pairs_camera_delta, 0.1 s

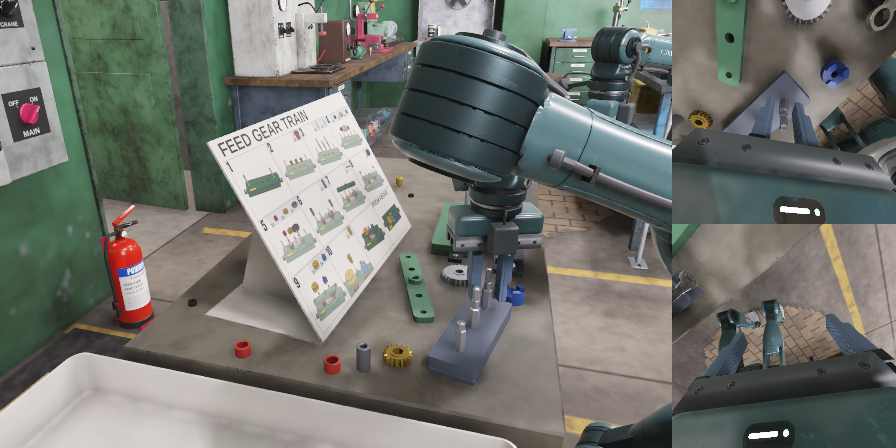R 484 -113 974, 2 92 39, 61 -32 72, 110. L 206 93 710, 3 92 39, 100 -4 3, 25. Base. Camera 1274, -2 -92 -39

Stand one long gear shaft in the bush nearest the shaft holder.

R: position x=+0 y=+0 z=+0 | L: rotation rx=+0.0 ry=+0.0 rz=+0.1 grip=-25 | base forward=+0 left=+0 turn_left=+0.0
